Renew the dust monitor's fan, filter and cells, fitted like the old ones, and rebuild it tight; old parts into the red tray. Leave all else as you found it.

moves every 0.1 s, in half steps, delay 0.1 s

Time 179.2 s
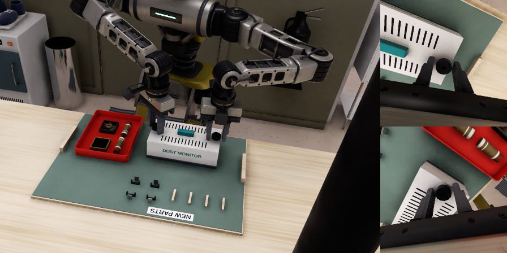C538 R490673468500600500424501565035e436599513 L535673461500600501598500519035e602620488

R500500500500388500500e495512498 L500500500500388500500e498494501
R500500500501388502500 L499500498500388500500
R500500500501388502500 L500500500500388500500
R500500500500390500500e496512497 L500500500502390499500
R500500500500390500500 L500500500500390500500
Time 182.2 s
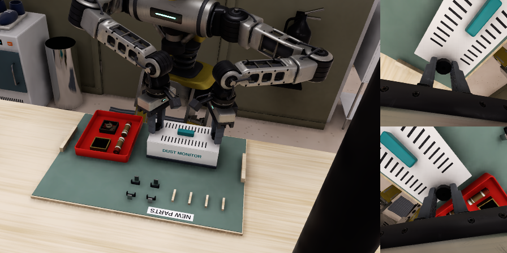C538 R490673468500600499423499437026e434603512 L535673461500600501499499600027e602620488

R500500500502612499500e505486502 L500500500500612500500
R500500500501612497500 L500500500500612500500
R500500500499612498500 L500500500500612500500
R500500500499612498500e507486501 L500500500500612500500
R500500500499612498500 L500500500500612500500
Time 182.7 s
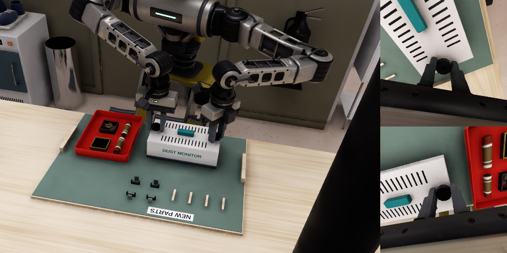C538 R490673468500600500407500538026e436600512 L535673461500600500587500549027e602620488

R500500500499612498500e509480505 L499500498500612500500e500494504
R500500500499612498500 L499502498500612500500
R500500500499612498500 L499502498500612500500
R500500500499612498500e511480504 L499502498500612500500
R500500500499610498500 L499502498500610500500
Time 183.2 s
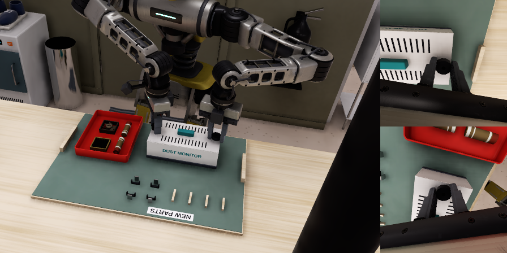C538 R490673468500600500489500599026e439595513 L535673461500600500585500447027e602620488

R500500500500582500500 L499502498500582500500
R500500500500536500500 L499502498500536500500
R500500500500508500500 L499500498500508500500
hold
R500500500500500500510 L499500498500500500510
